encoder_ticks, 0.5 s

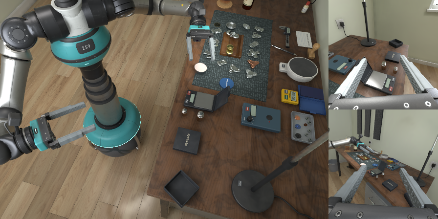R joints 33 35 -3 99 -59 85 -55, 399 -101 308, 1 100 -7, 100 0 6, 80. L joints -46 35 65 120 -63 59 -48, 295 389 208, 86 -42 -28, -41 -91 12, 80. Torso joints 168. Camera 796 -74 866, -46 27 -84, 50 87 0
2421,2450,2018,3174,1380,3013,1426,80,1520,2451,2783,3417,1328,2715,1507,80,168

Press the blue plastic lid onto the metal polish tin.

2422,2450,2018,3174,1380,3013,1427,80,1522,2553,2740,3437,885,2700,2018,80,167
